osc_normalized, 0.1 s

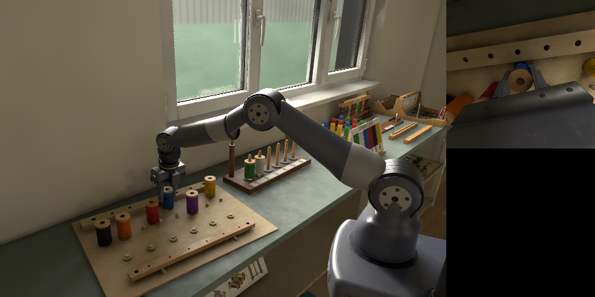R 739 -44 57, 16 -7 -98, -38 -92 0, 41. Base. Camera 160 793 649, 37 -85 -38, -91 -40 1

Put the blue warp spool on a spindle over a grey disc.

[-0.006, -0.003, 0.062, 0.001, 0.001, -0.007, 0.42, 0.000, 0.000, 0.000]
